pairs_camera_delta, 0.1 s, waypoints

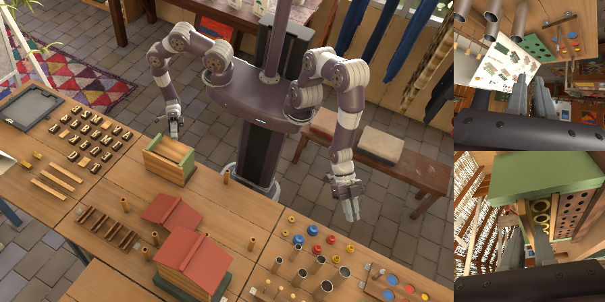R -236 -56 1581, 11 79 -60, -6 61 79, 19. L 429 225 1207, 22 97 9, 94 -23 24, 14. Base. Camera 1352, 6 -60 -80

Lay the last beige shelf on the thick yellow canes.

R: position x=+11 y=-13 z=+11 rotation rx=+0.0 ry=-0.1 rz=-0.4 | L: position x=+0 y=-1 z=+0 | base forward=-1 left=+0 turn_left=+0.0
